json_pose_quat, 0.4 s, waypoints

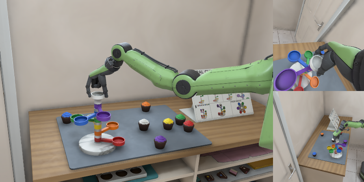R 772 -163 258, 0 0 -100, 100 -2 0, 27, tips -2 16 125, 35 72 126, 6 44 70, -10 43 62. Base. Camera 133 739 671, 42 -84 -34, -88 -46 5
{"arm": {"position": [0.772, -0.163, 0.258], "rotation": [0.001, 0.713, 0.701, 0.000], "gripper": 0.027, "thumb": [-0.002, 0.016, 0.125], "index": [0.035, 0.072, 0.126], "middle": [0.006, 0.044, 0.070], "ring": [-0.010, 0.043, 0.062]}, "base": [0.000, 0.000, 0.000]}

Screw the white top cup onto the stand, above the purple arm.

{"arm": {"position": [0.773, -0.163, 0.257], "gripper": 0.016, "thumb": [0.013, 0.030, 0.125], "index": [0.024, 0.061, 0.123], "middle": [0.006, 0.044, 0.069]}}
